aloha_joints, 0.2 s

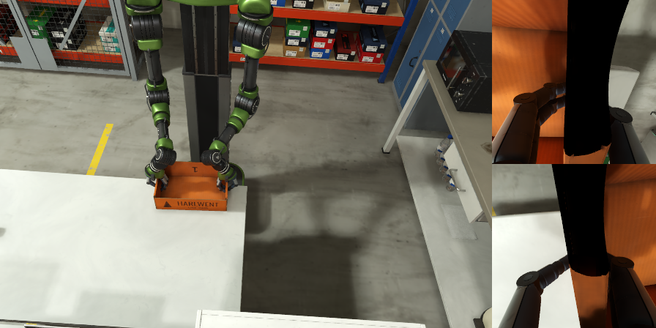R joints -14 -5 90 -36 -93 -75, 423 -193 832, 4 6 -100, -1 100 6, 3, tips 0 -7 142, 12 13 145, -12 14 145. L joints -26 -4 86 -38 -100 -64, 401 142 822, 4 2 -100, -1 100 2, 6, tips 0 9 143, 12 -14 145, -12 -13 145. Torso joints 758. Base. Camera 1489 193 2354, -63 2 -77, -4 100 5
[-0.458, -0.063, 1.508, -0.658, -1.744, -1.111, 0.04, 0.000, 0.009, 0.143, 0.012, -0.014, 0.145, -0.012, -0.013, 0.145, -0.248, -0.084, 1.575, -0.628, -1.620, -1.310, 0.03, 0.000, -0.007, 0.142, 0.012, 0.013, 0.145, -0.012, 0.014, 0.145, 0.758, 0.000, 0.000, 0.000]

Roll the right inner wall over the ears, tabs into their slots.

[-0.467, -0.053, 1.468, -0.666, -1.736, -1.091, 0.00, 0.000, 0.005, 0.141, 0.012, -0.011, 0.144, -0.012, -0.007, 0.144, -0.256, -0.077, 1.558, -0.643, -1.622, -1.301, 0.00, 0.000, 0.002, 0.138, 0.012, 0.002, 0.141, -0.012, 0.002, 0.141, 0.757, 0.000, 0.000, 0.000]
